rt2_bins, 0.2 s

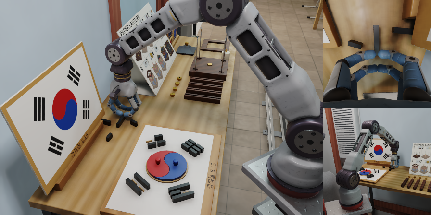R 673 -493 18, 0 0 -100, 68 -73 0, 4, tips 18 -10 132, 18 10 131, -18 7 130, -18 -6 130. Base. Camera 1004 362 666, -41 -72 -57, -87 49 0

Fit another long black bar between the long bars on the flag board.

0 132 137 144 128 128 137 255 128 128 128 128 128 128 128 128 128 128 128 128 128 128 128
